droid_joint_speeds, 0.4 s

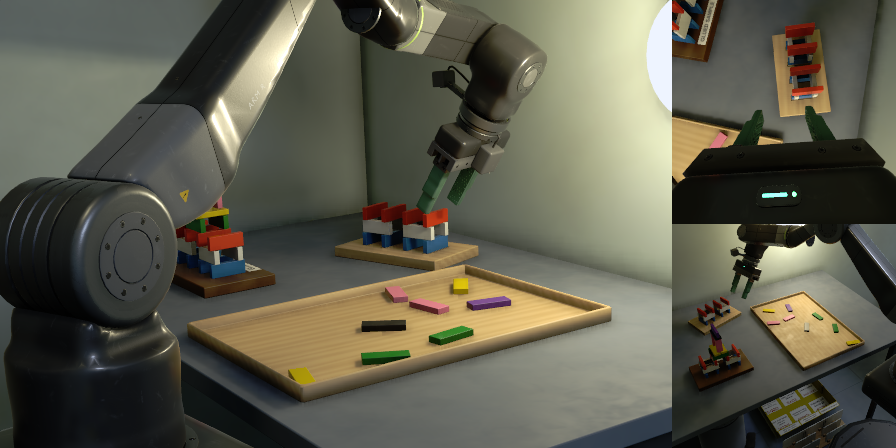R joints -16 62 38 33 77 -89, 731 258 904, -7 53 -85, 99 14 0, 60. Torso joints 415. Camera -334 -836 1194, 61 76 -20, 77 -63 -5

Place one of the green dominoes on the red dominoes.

[-0.22, -0.45, 0.91, -1.11, -0.40, 0.54, 0.45, 0.000]
